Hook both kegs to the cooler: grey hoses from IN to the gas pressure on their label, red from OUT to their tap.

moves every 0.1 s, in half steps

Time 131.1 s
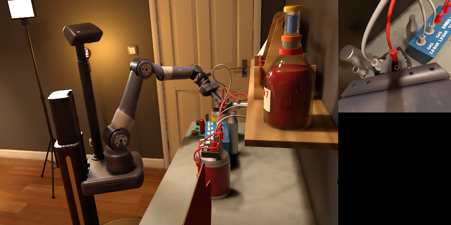C519 R560627633555563445428501430018e461569619

hold
hold
R501536492
R501540492
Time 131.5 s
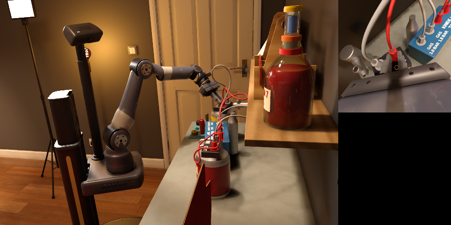C519 R560627633555563445429502430018e460569619

hold
hold
hold
R501542492
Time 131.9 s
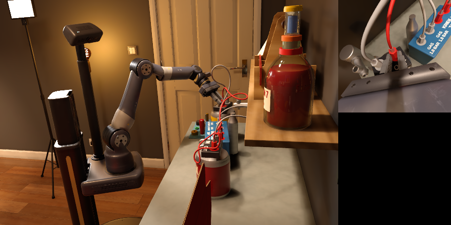C519 R560627633555563445429502430018e460569619

R501544492
hold
hold
hold
